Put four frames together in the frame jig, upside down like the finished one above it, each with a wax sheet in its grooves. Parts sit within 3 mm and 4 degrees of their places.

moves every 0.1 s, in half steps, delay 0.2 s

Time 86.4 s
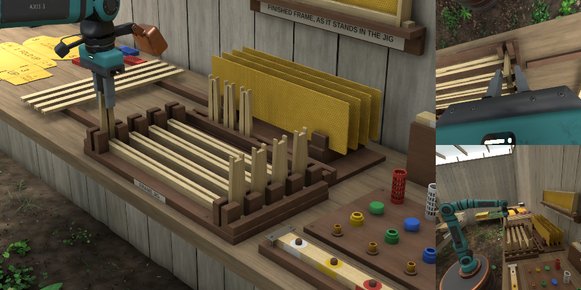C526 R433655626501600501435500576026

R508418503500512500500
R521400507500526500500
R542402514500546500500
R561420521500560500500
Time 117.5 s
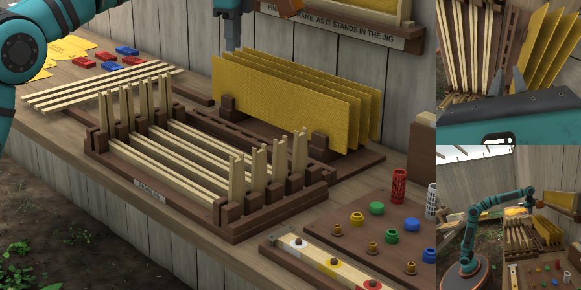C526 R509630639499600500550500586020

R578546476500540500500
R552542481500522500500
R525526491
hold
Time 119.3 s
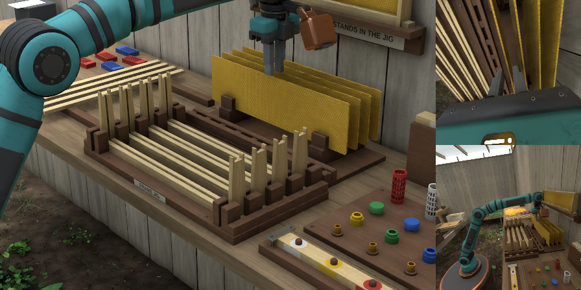C526 R527641634500600500576500565020

R497566500
R497560500
R496538499
R496516499500500500493
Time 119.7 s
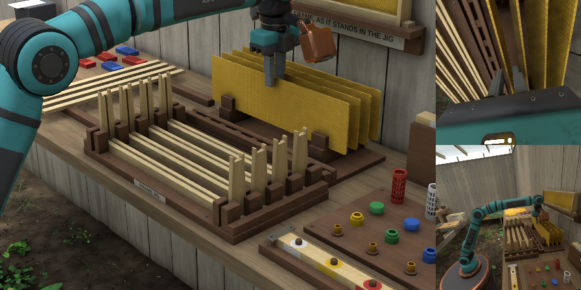C526 R528650634500600500576500565020

hold
R497496500500500500494
hold
R499496499499500499497
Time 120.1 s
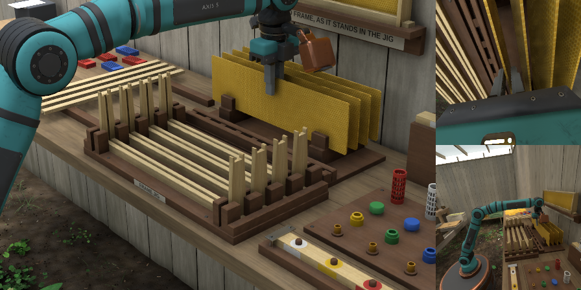C526 R527653634499600500576500565008

hold
R499492499500500500497
R497472500
R496442499
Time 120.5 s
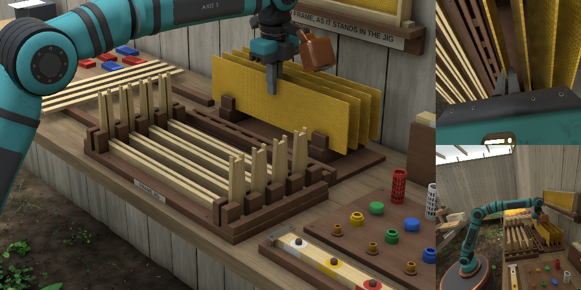C526 R527653634500600500576500565003

R494402497
R490372493
R473356479
R453358462
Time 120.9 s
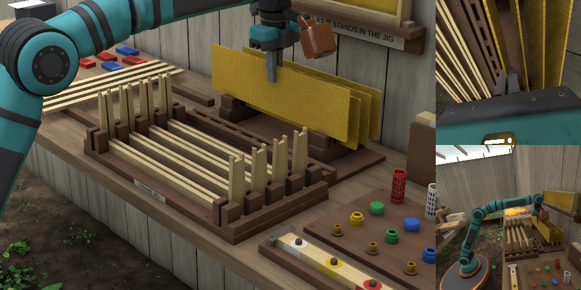C526 R527640634500600500576500565003

R425378437
R403402418
R386436404
R378462399
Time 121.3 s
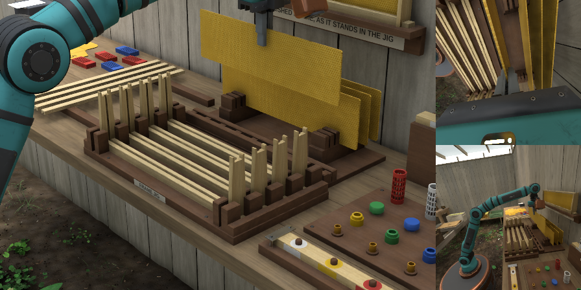C526 R517619625500600500576500565003

R372484396
R372496396499500499500
R372504393
R374508395
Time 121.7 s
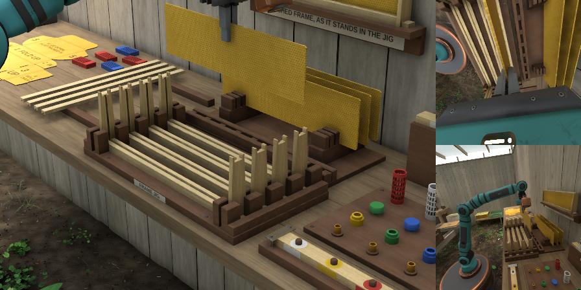C526 R497615608500600500576500565003

R378512399
R388516406
R411522425
R438524447
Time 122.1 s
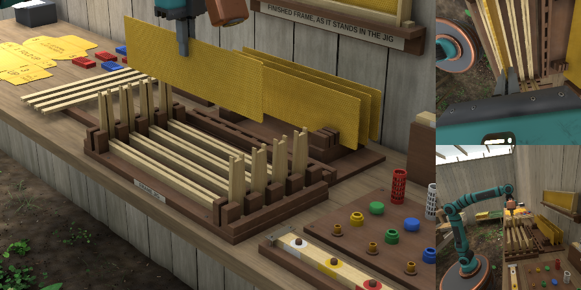C526 R476617590500600500576500565003

R466518472
hold
hold
hold
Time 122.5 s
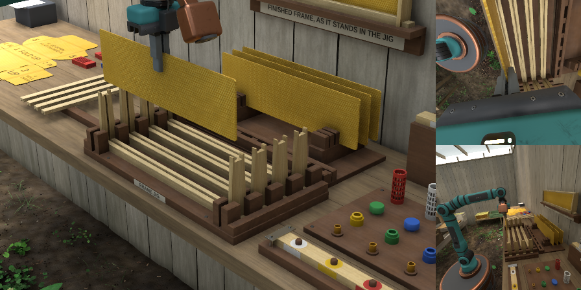C526 R469621584500600500576500565003

hold
R497506500
R497518500
R497526500
R499526499
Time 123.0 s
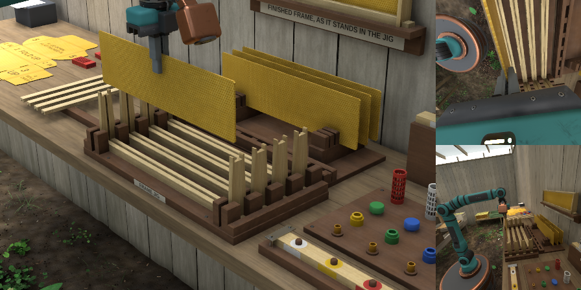C526 R468622584500600500576500565003

R499522499
R499522499
R497532500
R497548500
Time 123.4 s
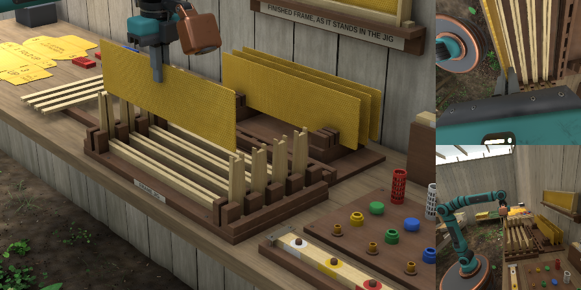C526 R469627584500600500576500565003

R497568500
R499586499
R499596499
R499596499
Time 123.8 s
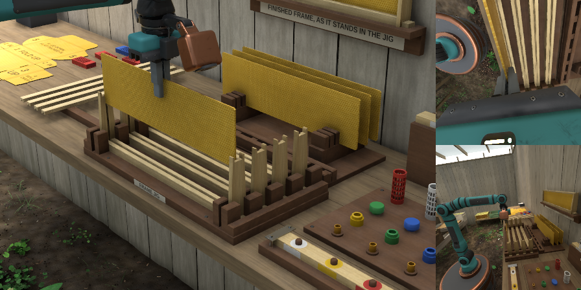C526 R469638584500600500576500565003

R497582500
R497564500
R499544499
R497528497
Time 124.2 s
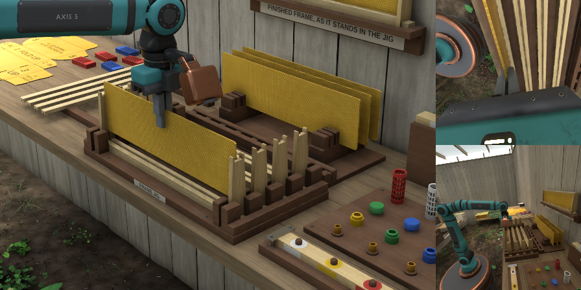C526 R469653584500600500576500565003

R499518499
R497512500
hold
hold
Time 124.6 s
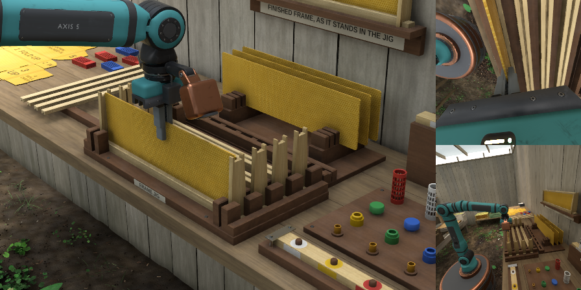C526 R469657584500600500576500565003

R499500499
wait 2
R499498499500500500517
hold
R499496499
R499490499
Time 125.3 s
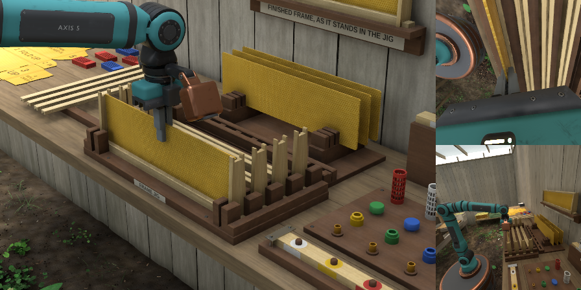C526 R469658584500600500576500565013

R497472500
R497448500
R503412503
R510384510
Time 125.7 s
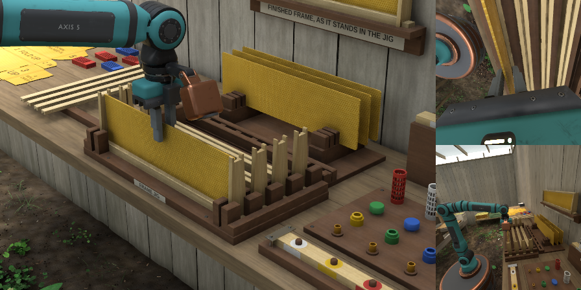C526 R469655584500600500576500565020

R528372525
R548376542
R574398562
R594424579
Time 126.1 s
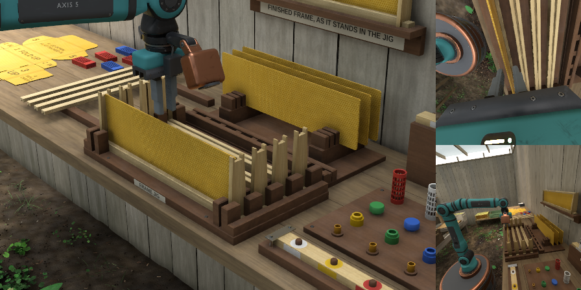C526 R471637586500600500576500565020

R606458591
R612484597
R614506598
R614520598
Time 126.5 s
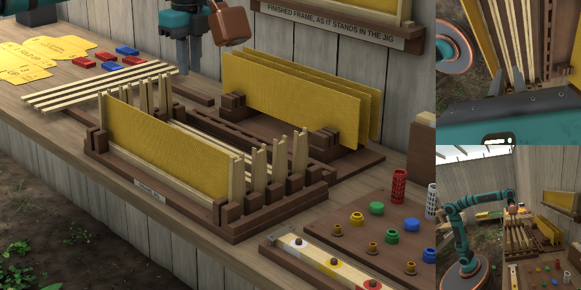C526 R487625600500600499576500565020

R614528598
R614534598
R614536598
R611538596
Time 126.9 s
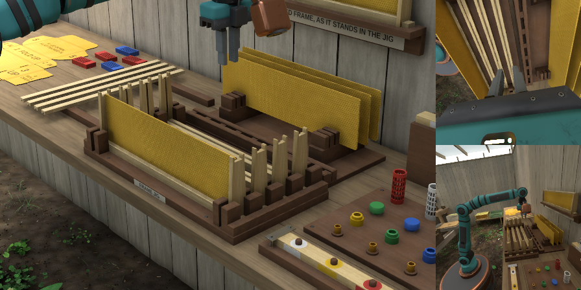C526 R507628616500600499576501565020

R605538590
R595540583
R572540563
R548536542
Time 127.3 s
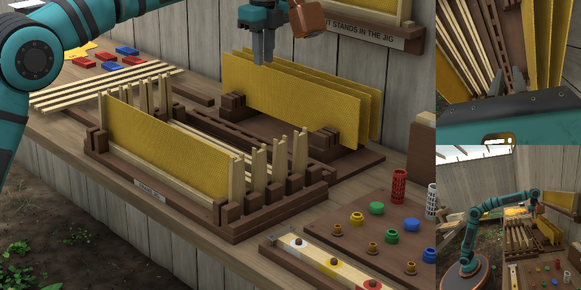C526 R525635632500600499576501565020

R523522520
R507508507
hold
hold
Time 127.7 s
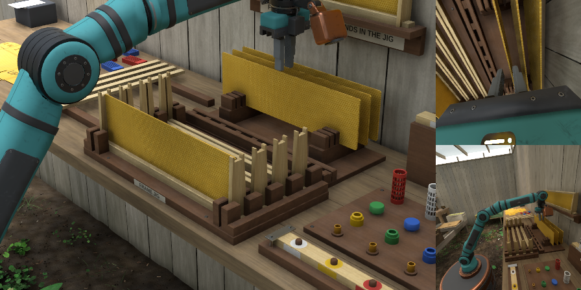C526 R534641639500600500576501565020

hold
R497524500
R497550500
R497566500
R496560499
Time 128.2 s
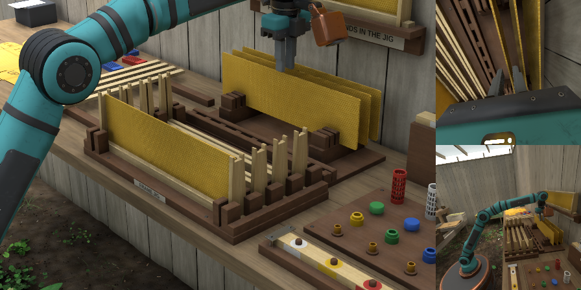C526 R534643639500600500576500565020

R496538499
R496518499501500499493
hold
R497498500500500500493
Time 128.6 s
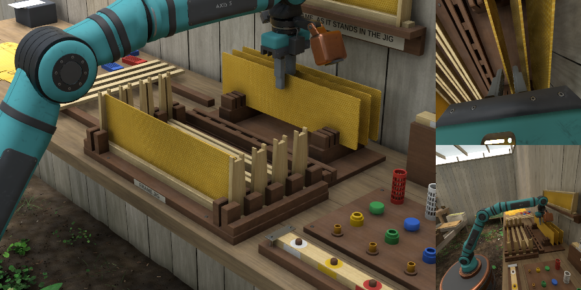C526 R534652639500600500576500565020

R499496499500500500495
R499498499500500500497
R499496499500500500497
R497492500
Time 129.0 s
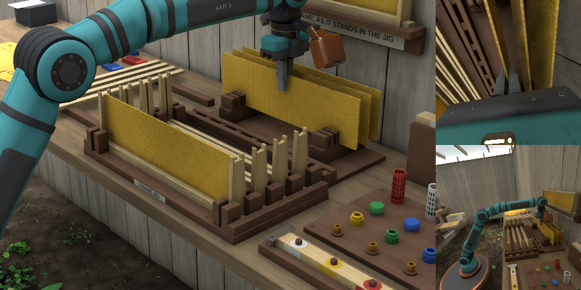C526 R534653639500600500576500565003

R497474500
R497448500
R494412497
R490384493
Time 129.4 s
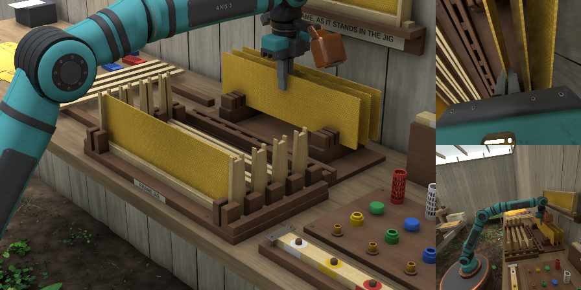C526 R534651640500600500576500565003

R474368480
R453368462
R428388440
R408410423
